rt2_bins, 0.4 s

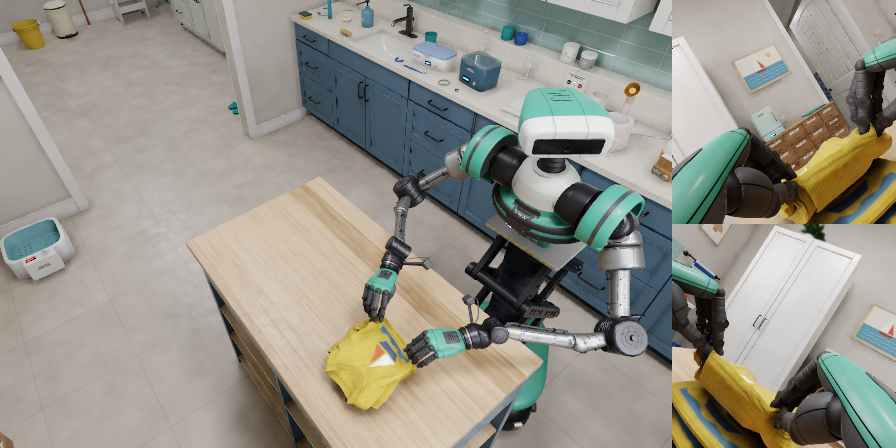R 629 -64 108, 56 37 -74, 69 29 67, 0, tips 10 40 124, 22 51 126, 4 56 129, -13 47 122, -28 49 110. L 637 75 109, 56 -38 -73, -70 26 -67, 0, tips 18 -44 124, 22 -57 127, 3 -49 126, -13 -47 122, -28 -49 109. Base. Camera 1142 485 1200, -41 -59 -69, -79 61 -5

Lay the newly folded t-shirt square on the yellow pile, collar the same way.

0 119 129 108 128 128 128 255 128 128 128 128 128 128 128 128 128 128 128 128 128 128 128 120 128 108 128 128 128 255 128 128 128 128 128 128 128 128 128 128 128 128 128 128 128 128 128 128
